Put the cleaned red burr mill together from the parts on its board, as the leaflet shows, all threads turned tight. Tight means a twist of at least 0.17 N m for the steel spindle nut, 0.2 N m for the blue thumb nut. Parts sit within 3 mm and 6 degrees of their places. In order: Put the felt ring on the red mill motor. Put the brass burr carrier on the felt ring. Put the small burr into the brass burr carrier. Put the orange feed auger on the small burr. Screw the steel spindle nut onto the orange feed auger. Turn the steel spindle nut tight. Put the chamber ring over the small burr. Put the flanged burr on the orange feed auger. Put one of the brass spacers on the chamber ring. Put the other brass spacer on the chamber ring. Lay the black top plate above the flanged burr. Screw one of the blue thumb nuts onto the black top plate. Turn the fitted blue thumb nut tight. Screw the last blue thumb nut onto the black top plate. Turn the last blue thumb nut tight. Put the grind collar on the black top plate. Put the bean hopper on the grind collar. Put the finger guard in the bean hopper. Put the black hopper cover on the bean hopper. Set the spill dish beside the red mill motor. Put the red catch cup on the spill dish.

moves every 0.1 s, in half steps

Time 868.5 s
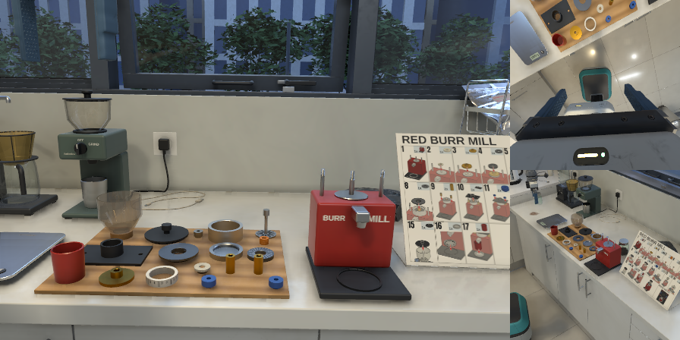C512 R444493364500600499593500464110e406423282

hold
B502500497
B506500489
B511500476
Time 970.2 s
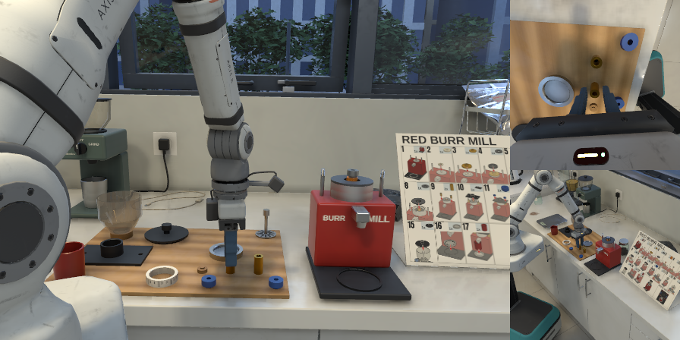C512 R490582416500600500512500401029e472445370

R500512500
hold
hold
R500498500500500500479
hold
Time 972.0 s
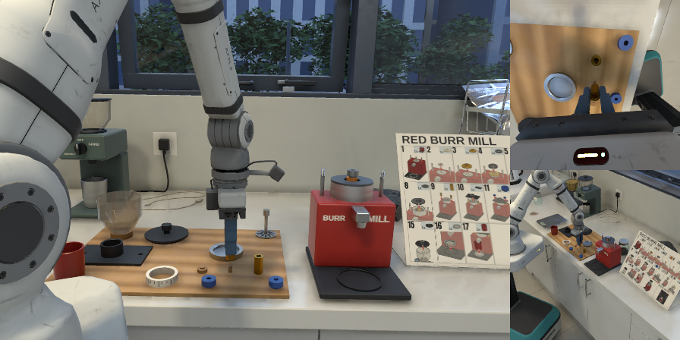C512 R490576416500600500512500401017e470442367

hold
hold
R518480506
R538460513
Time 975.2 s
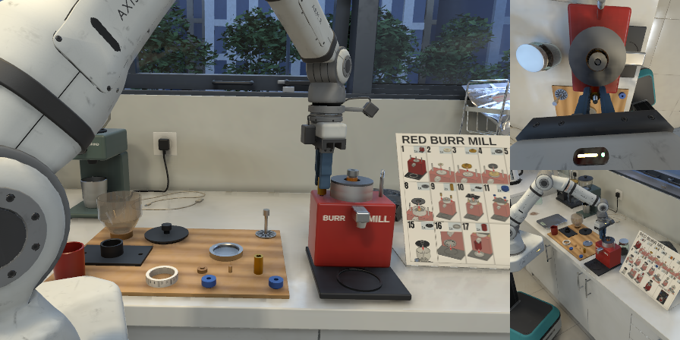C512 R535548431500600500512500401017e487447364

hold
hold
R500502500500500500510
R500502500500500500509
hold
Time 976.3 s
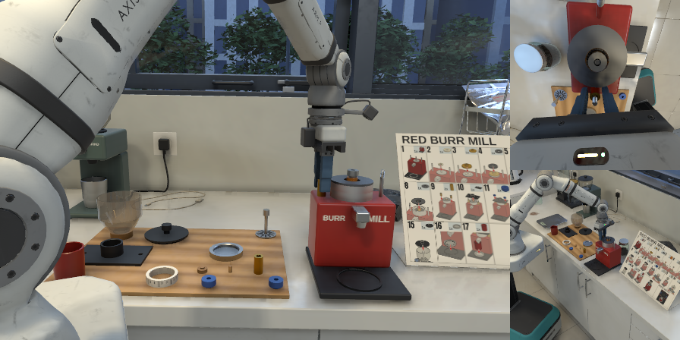C512 R535548431500600500512500401026e487447364

R499440498500500500503
R491422495
R477428490
R451472477
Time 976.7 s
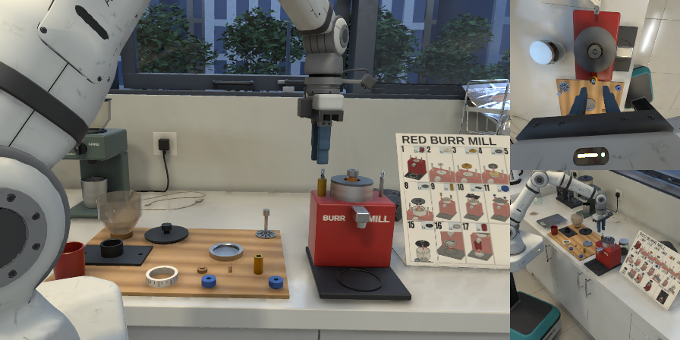C512 R532533429500600500512500401029e483442360

R430524466
R436566471
R455592479
R466604486
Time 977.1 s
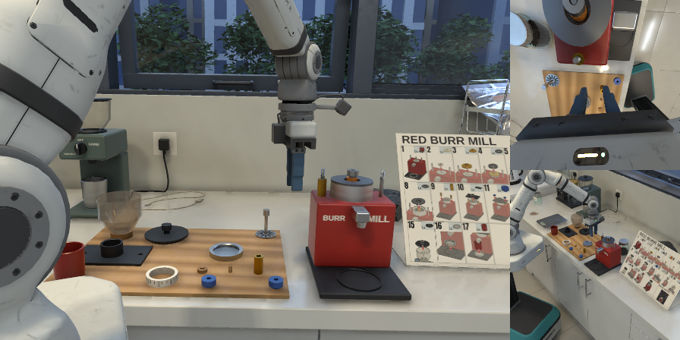C512 R519549423500600500512500401029e478439358

R465602485
R454592478
R442580472
R439554472
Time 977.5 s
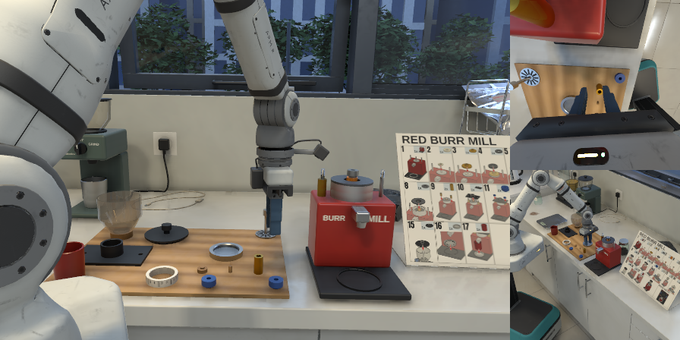C512 R509568418500600500512500401029e478442363

R447528476
R470510485
R491504495
hold
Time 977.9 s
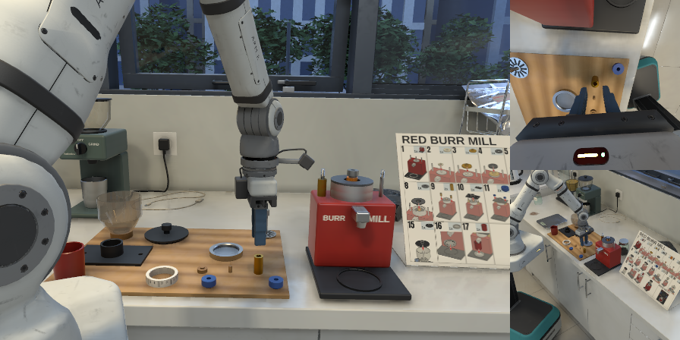C512 R503571416500600500512500401029e476441363

R500500500
R500502500
R500518500
R500538500
R500548500
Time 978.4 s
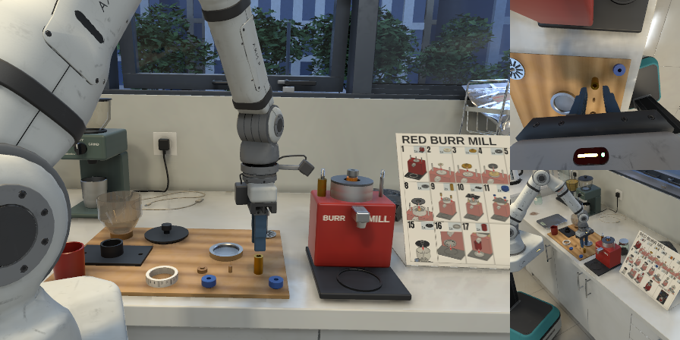C512 R503575416500600500512500401029e477443366

R502548499
R500538500
R500524500
R500512500
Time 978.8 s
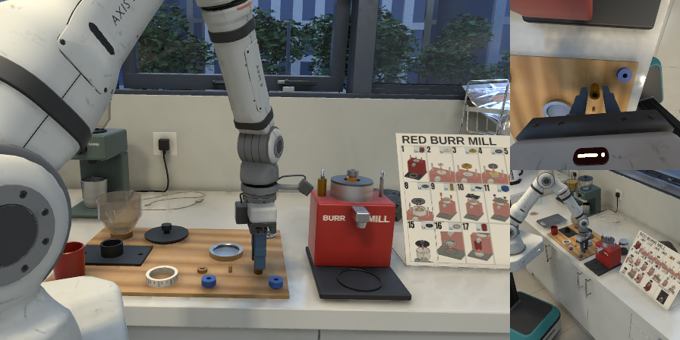C512 R503583416500600500512500401029e479448370

hold
hold
R500498500500500500479
hold
hold
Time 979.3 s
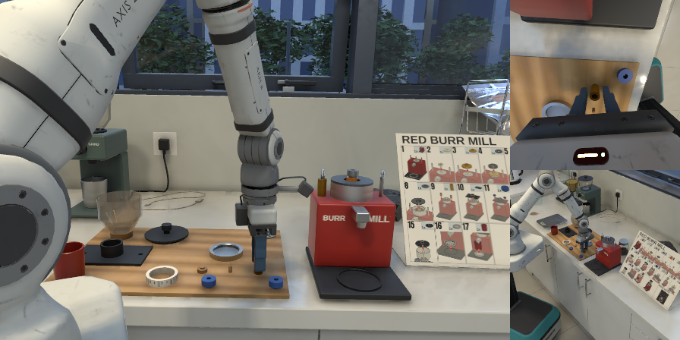C512 R503584416500600500512500401027e480448371

hold
hold
hold
R499498498
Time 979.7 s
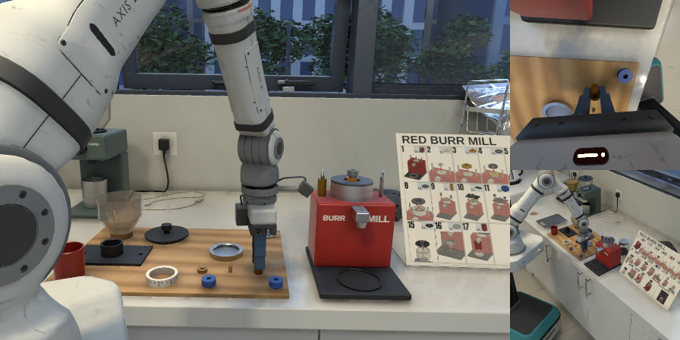C512 R503584416500600500512500401017e480448371

R499488498
R500476500
R500466500
R500464500
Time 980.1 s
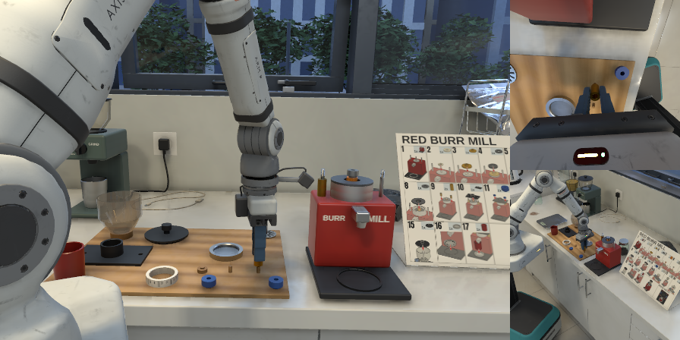C512 R503578416500600500512500401017e478446368

R500476500
R500490500
hold
R500500500
R500496500
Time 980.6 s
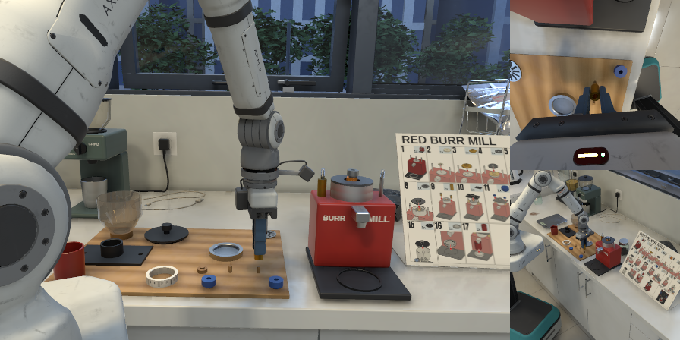C512 R503576416500600500512500401017e477444366

R508474501
R518448503
R525426506
R532410508
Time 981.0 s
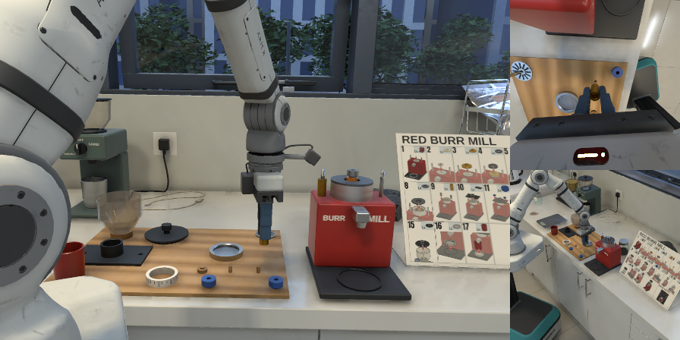C512 R507566417500600500512500401017e476440361

R535404508
R535404508
R537406508
R546410509
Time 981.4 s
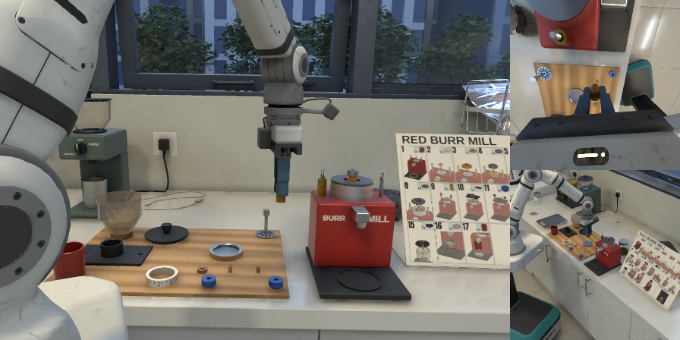C512 R515545418500600500512500401017e474435353

R562424514
R576440519
R589460521
R594474522
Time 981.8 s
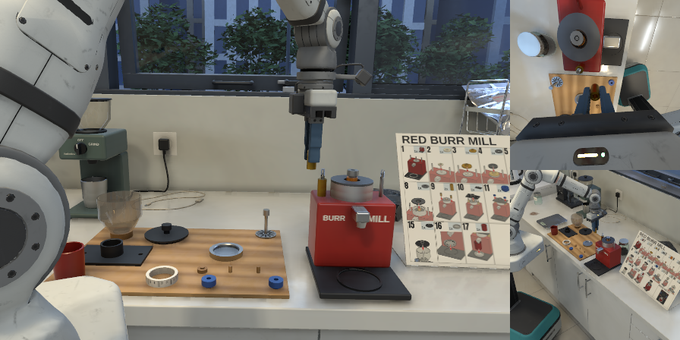C512 R530532422500600500512500401017e480438354

R598486524
R600492523
R600498523
R594502522
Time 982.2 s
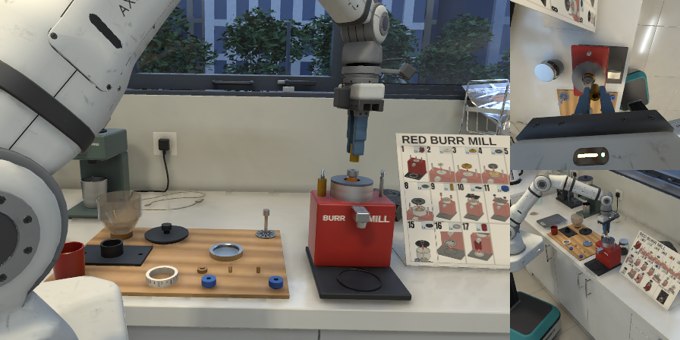C512 R552529427499600500512500401017e493447361

R576506519
R556506512
R531504506
hold
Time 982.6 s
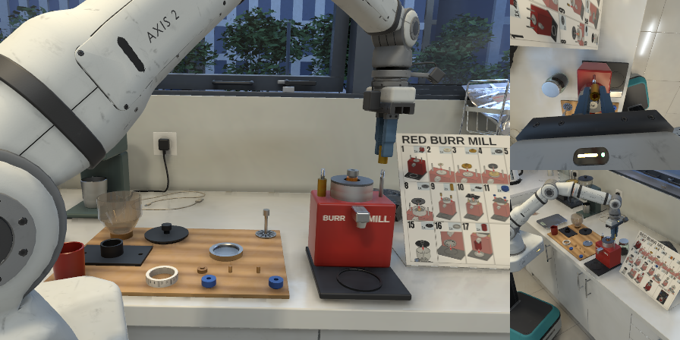C512 R565531430500600500512500401017e501456365

hold
hold
hold
R500508500
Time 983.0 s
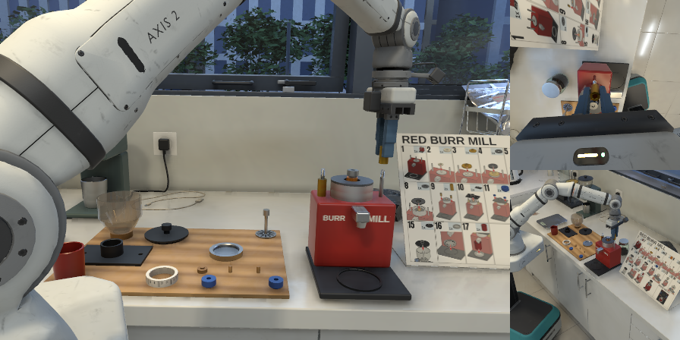C512 R565531430500600500512500401017e501456365

R501518502
R501522502
R500522503
R498528501
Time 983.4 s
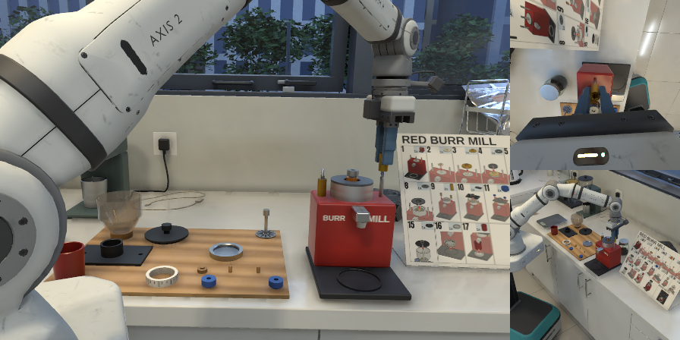C512 R565535431500600500512500401017e502458366

R499538498
R500544500
R500544500
R500536500
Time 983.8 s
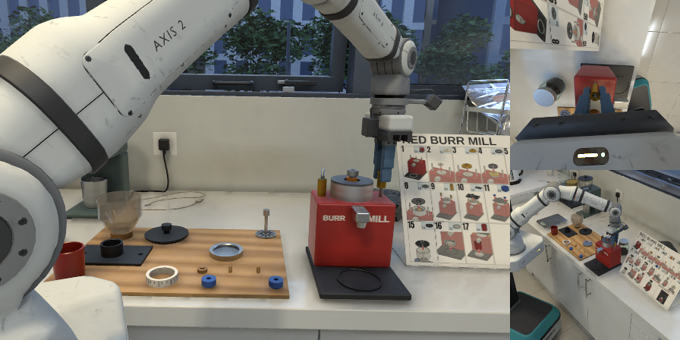C512 R565544431500600500512500401017e503460367

R499528498
R499514498
R500504500
hold
